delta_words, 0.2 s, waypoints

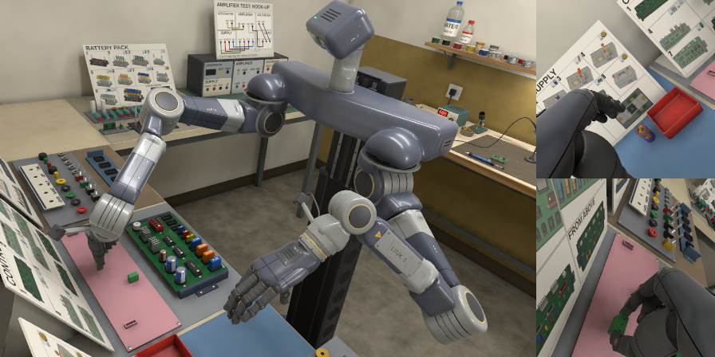R -318 700 759, 0 100 0, -53 0 85, 8, tips 15 30 124, 15 63 125, 6 44 72, -10 40 64, -21 39 57. L 60 550 530, -17 98 -9, 86 20 48, 96, tips 15 12 123, 21 -106 124, 4 -106 125, -13 -107 122, -28 -104 102. Base. Camera 741, 7 48 87, 99 -14 0

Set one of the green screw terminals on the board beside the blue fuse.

R right 16 up 26 away 19 cw 9 close 8t501510498i501490497m500500497r500500498l501501498 L right 0 tipaway 0 B500500500
